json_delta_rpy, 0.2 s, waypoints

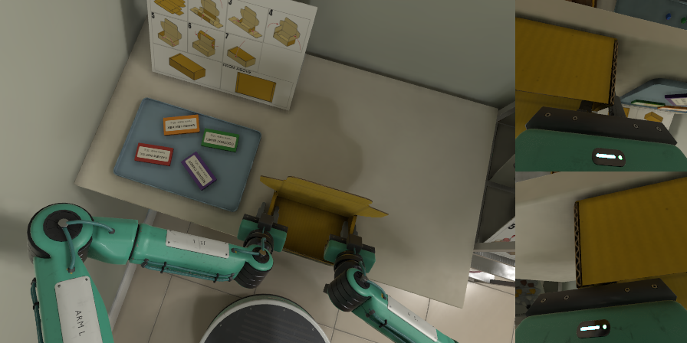R 575 -36 849, 70 0 -71, 0 100 -1, 10. L 558 177 855, 70 0 -71, -1 100 0, 25. Base. Camera 443 180 1798, 21 6 -98, 30 -95 1

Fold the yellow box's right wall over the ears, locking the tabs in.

{"right": {"position": {"x": -0.1, "y": -0.7, "z": -21.7}, "rotation": {"roll": -0.3, "pitch": -0.4, "yaw": -0.4}, "grip": 0.06}, "left": {"position": {"x": 0.7, "y": -0.8, "z": 32.9}, "rotation": {"roll": -0.4, "pitch": 4.6, "yaw": 0.0}, "grip": 0.28}, "base": {"forward": -0.1, "left": 0.0, "turn_left": 0.0}}
